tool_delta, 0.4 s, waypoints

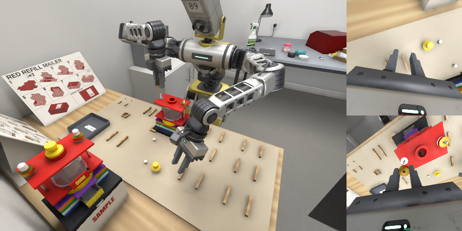R -69 329 638, 0 100 0, 69 0 -73, 25. L 3 466 321, -37 91 -20, -48 0 88, 30. Base. Camera 1398, -2 62 78, 100 3 0

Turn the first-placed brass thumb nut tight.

R500500522500500500491 L500500500 B500500500
